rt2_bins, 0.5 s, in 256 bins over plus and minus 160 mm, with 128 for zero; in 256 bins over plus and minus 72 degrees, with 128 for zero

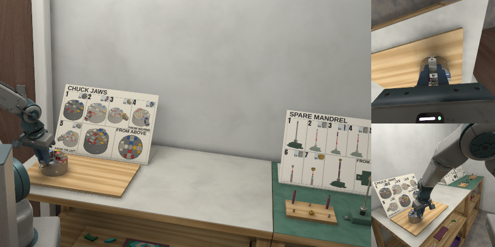R 572 -42 87, 28 -17 -94, 52 86 0, 18. Camera -964 -232 799, 92 -20 -34, -18 -98 7

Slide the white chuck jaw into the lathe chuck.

0 142 120 129 128 128 128 219
